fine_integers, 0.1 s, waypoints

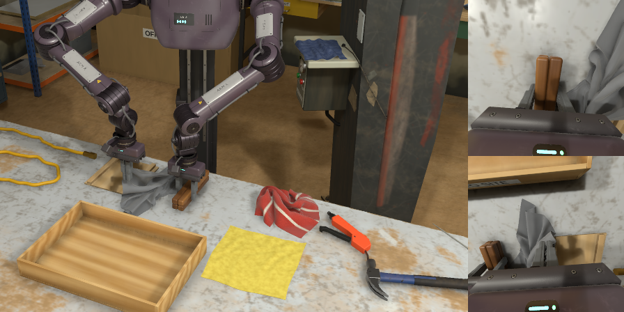R 426 -202 93, 0 0 -100, -38 -92 0, 3. L 417 -18 23, 0 0 -100, -40 -92 0, 40. Base. Camera 1946 68 1114, -85 3 -53, 2 100 3
42572,-20197,9262,-30799,6135,4,265,41731,-1764,2267,-30742,6425,39,3968,0,0,0

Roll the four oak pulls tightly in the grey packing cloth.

42601,-20123,9273,-30879,6123,18,366,42478,358,2383,-30710,6385,34,3518,3,6,2
